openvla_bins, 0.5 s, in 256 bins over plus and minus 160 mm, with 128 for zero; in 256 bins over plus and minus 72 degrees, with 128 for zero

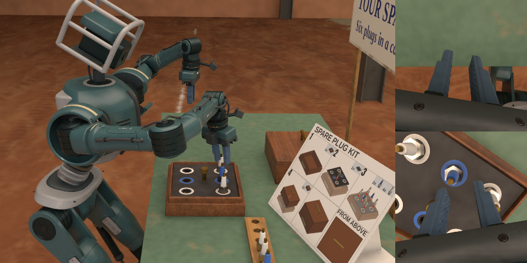R 80 88 1704, 14 87 48, 71 25 -65, 31. L -26 -125 2055, -2 93 37, -22 36 -91, 22. Base. Camera 841, 1 -93 -36

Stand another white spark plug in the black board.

153 160 33 129 128 129 73 128 128 128 128 128 128 51 128 128 128
